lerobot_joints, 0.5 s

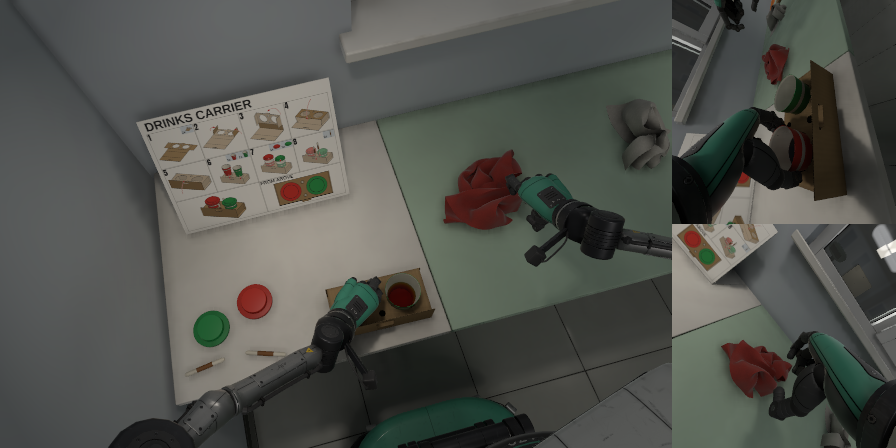R joints 106 71 -108 126 37 -53 60, 528 -220 172, 27 -10 -96, 94 24 24, 31, tips 16 15 107, 16 78 108, 6 43 74, -10 40 66, -21 39 60. L joints -47 125 24 130 11 -21 60, 445 156 79, 36 10 -93, -47 88 -9, 68, tips 16 -6 124, 24 -88 125, 6 -88 125, -10 -43 56, -22 -42 51. Torso joints 232. Base. Camera 189 211 1035, 42 -6 -90, -25 -97 -5
{"right_j1.pos": 105.6, "right_j2.pos": 70.7, "right_j3.pos": -107.9, "right_j4.pos": 126.1, "right_j5.pos": 36.5, "right_j6.pos": -53.3, "right_j7.pos": 59.9, "right_grip.pos": 32, "right_thumb_x.pos": 16.1, "right_thumb_y.pos": 15.3, "right_thumb_z.pos": 107.3, "right_index_x.pos": 16.0, "right_index_y.pos": 78.3, "right_index_z.pos": 107.8, "right_middle_x.pos": 6.2, "right_middle_y.pos": 43.4, "right_middle_z.pos": 74.2, "right_ring_x.pos": -10.0, "right_ring_y.pos": 40.1, "right_ring_z.pos": 66.1, "right_little_x.pos": -21.5, "right_little_y.pos": 39.2, "right_little_z.pos": 59.6, "left_j1.pos": -46.9, "left_j2.pos": 125.3, "left_j3.pos": 23.8, "left_j4.pos": 130.0, "left_j5.pos": 10.6, "left_j6.pos": -21.4, "left_j7.pos": 60.5, "left_grip.pos": 70, "left_thumb_x.pos": 15.6, "left_thumb_y.pos": -5.8, "left_thumb_z.pos": 124.3, "left_index_x.pos": 23.8, "left_index_y.pos": -88.1, "left_index_z.pos": 125.4, "left_middle_x.pos": 5.8, "left_middle_y.pos": -88.5, "left_middle_z.pos": 125.2, "left_ring_x.pos": -10.4, "left_ring_y.pos": -43.4, "left_ring_z.pos": 55.6, "left_little_x.pos": -21.9, "left_little_y.pos": -41.6, "left_little_z.pos": 50.6, "t1.pos": 231.7, "forward.pos": 0.0, "left.pos": 0.0, "turn_left.pos": 0.0}

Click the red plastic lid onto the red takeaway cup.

{"right_j1.pos": 105.6, "right_j2.pos": 70.7, "right_j3.pos": -107.9, "right_j4.pos": 126.1, "right_j5.pos": 36.5, "right_j6.pos": -53.3, "right_j7.pos": 59.9, "right_grip.pos": 32, "right_thumb_x.pos": 16.0, "right_thumb_y.pos": 15.4, "right_thumb_z.pos": 107.3, "right_index_x.pos": 16.1, "right_index_y.pos": 78.2, "right_index_z.pos": 107.8, "right_middle_x.pos": 6.2, "right_middle_y.pos": 43.3, "right_middle_z.pos": 74.2, "right_ring_x.pos": -10.1, "right_ring_y.pos": 40.1, "right_ring_z.pos": 66.1, "right_little_x.pos": -21.2, "right_little_y.pos": 39.2, "right_little_z.pos": 59.7, "left_j1.pos": -46.9, "left_j2.pos": 125.3, "left_j3.pos": 23.8, "left_j4.pos": 130.1, "left_j5.pos": 10.6, "left_j6.pos": -21.4, "left_j7.pos": 60.5, "left_grip.pos": 91, "left_thumb_x.pos": 15.5, "left_thumb_y.pos": 3.8, "left_thumb_z.pos": 124.3, "left_index_x.pos": 23.8, "left_index_y.pos": -98.0, "left_index_z.pos": 125.5, "left_middle_x.pos": 5.8, "left_middle_y.pos": -98.4, "left_middle_z.pos": 125.1, "left_ring_x.pos": -10.4, "left_ring_y.pos": -41.7, "left_ring_z.pos": 60.8, "left_little_x.pos": -21.4, "left_little_y.pos": -40.0, "left_little_z.pos": 55.2, "t1.pos": 231.7, "forward.pos": 0.1, "left.pos": 0.0, "turn_left.pos": 0.0}
